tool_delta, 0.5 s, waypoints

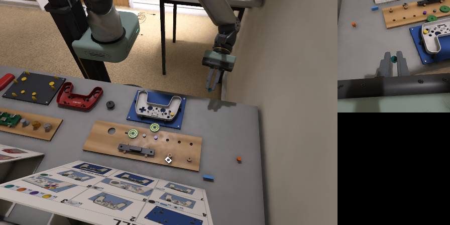R 153 523 462, -28 58 -77, -94 0 35, 11. Base. Camera 615, 0 83 55, 100 0 0

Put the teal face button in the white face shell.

R532558545447500538495 B500500500
